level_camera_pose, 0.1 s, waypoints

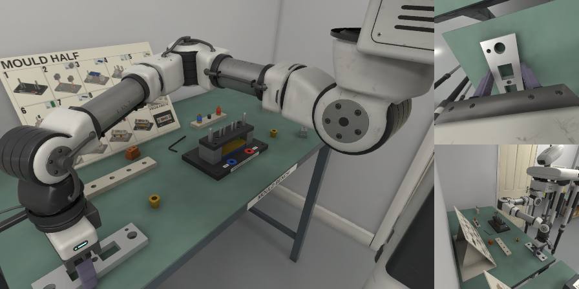R -211 405 268, 0 100 -1, -73 1 68, 55. Base. Camera 418, 2 51 86, 100 -4 0
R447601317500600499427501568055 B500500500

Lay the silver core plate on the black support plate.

R450592325500600499427501569045
